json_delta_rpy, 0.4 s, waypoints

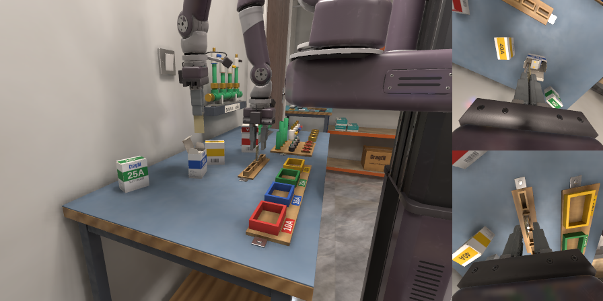R 264 -121 923, 0 0 -100, -100 0 0, 24. L 411 11 1044, 2 -9 -100, -25 96 -9, 6. Base. Camera 56 609 1121, 39 -88 -28, -91 -41 0

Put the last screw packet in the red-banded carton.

{"right": {"position": {"x": 0.5, "y": 0.6, "z": 0.2}, "grip": 0.08}, "base": {"forward": 0.1, "left": 0.0, "turn_left": 0.0}}
